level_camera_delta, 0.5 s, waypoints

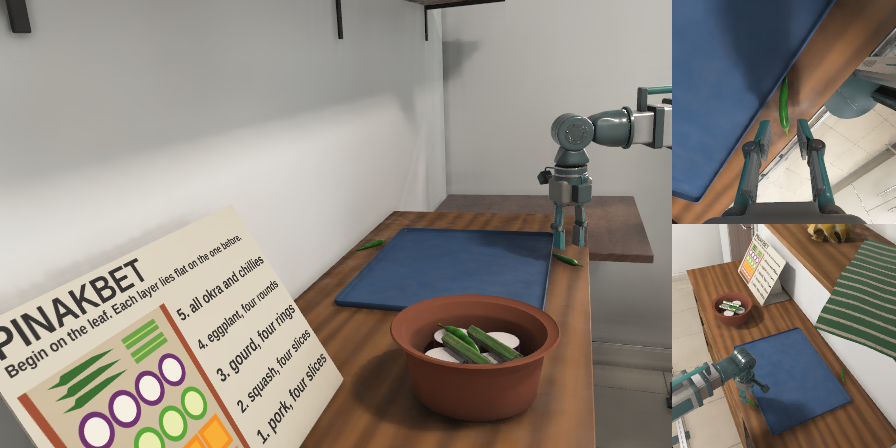R 460 395 1181, 0 100 0, 96 0 27, 33. Base. Camera 447, -2 26 96, 100 8 0

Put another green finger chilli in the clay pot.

R500535499500499500500 B500500500
